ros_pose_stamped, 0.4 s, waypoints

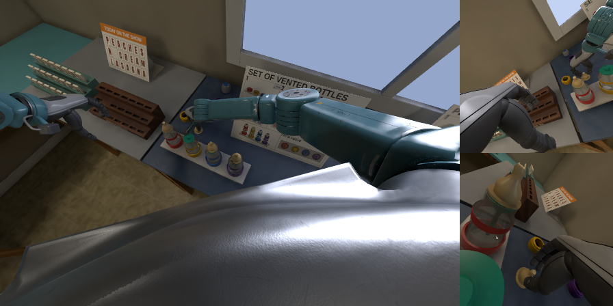R 538 31 42, 0 0 -100, 94 34 0, 24, tips 15 27 124, 22 66 126, 4 66 125. L 458 299 254, -1 0 -100, -94 34 1, 68, tips 15 -5 125, 22 -88 126, 4 -88 125. Base. Camera 96 -15 645, 41 -10 -91, -25 -97 0
right_pose: {position: {x: 0.5381, y: 0.0308, z: 0.0421}, orientation: {x: 0.573, y: 0.820, z: -0.001, w: 0.002}}
right_gripper: {position: 0.0239}
right_thumb: {thumb_x: 0.0153, thumb_y: 0.0273, thumb_z: 0.1244}
right_index: {index_x: 0.0216, index_y: 0.0662, index_z: 0.1259}
right_middle: {middle_x: 0.0037, middle_y: 0.0662, middle_z: 0.1249}
left_pose: {position: {x: 0.4585, y: 0.2989, z: 0.2537}, orientation: {x: 0.574, y: -0.819, z: -0.003, w: 0.001}}
left_gripper: {position: 0.0683}
left_thumb: {thumb_x: 0.0152, thumb_y: -0.0050, thumb_z: 0.1249}
left_index: {index_x: 0.0215, index_y: -0.0882, index_z: 0.1258}
left_middle: {middle_x: 0.0043, middle_y: -0.0884, middle_z: 0.1254}
base: {forward: 0.0000, left: 0.0000, turn_left: 0.000}

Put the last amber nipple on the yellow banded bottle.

right_pose: {position: {x: 0.5378, y: 0.0312, z: 0.0411}, orientation: {x: 0.573, y: 0.820, z: 0.000, w: 0.002}}
right_gripper: {position: 0.0149}
right_thumb: {thumb_x: 0.0153, thumb_y: 0.0323, thumb_z: 0.1244}
right_index: {index_x: 0.0216, index_y: 0.0593, index_z: 0.1249}
right_middle: {middle_x: 0.0037, middle_y: 0.0622, middle_z: 0.1249}
left_pose: {position: {x: 0.4585, y: 0.2990, z: 0.2536}, orientation: {x: 0.574, y: -0.819, z: -0.003, w: 0.001}}
left_gripper: {position: 0.0684}
left_thumb: {thumb_x: 0.0153, thumb_y: -0.0051, thumb_z: 0.1249}
left_index: {index_x: 0.0212, index_y: -0.0877, index_z: 0.1258}
left_middle: {middle_x: 0.0043, middle_y: -0.0891, middle_z: 0.1254}
base: {forward: -0.0002, left: 0.0002, turn_left: 0.000}
